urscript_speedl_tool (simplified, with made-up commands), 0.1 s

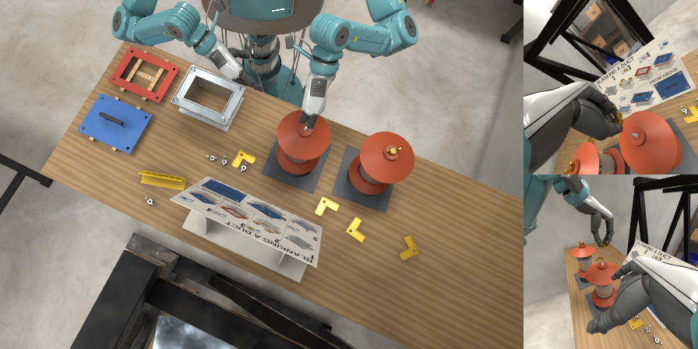R -19 910 550, 61 76 23, 34 1 -94, 62, tips 16 -6 124, 16 99 125, 6 43 74. L 122 884 410, 0 100 0, 13 0 99, 9, tips 16 -33 125, 24 -57 125, 6 -56 126. Base. Camera 1251, 1 96 28, 100 -1 0

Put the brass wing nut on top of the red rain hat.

right: speedl(in_tool([0.008, 0.081, 0.053, -0.41, 0.22, 0.29]), a=5)
right: rq_move(140)
right: set_thumb([-0.005, 0.023, -0.001])
right: set_index([-0.005, -0.026, 0.000])
right: set_middle([0.000, 0.000, 0.000])
left: speedl(in_tool([-0.011, 0.009, 0.087, 0.00, 0.00, -0.51]), a=5)
left: rq_move(255)
left: set_thumb([0.000, 0.000, 0.000])
left: set_index([0.000, 0.000, 0.000])
left: set_middle([0.000, 0.000, 0.000])
set_base([0.000, 0.000, 0.00])
